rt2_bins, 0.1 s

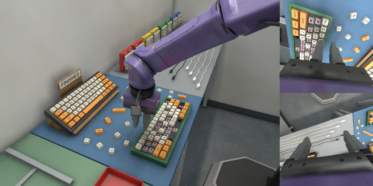R 354 -59 1146, 0 0 -100, 0 100 0, 94. L 445 484 890, 5 -5 -100, 98 22 4, 22. Camera 195 877 1320, 45 -69 -56, -84 -54 0

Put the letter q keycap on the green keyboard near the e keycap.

0 128 128 128 128 128 128 0 140 146 123 122 127 147 195
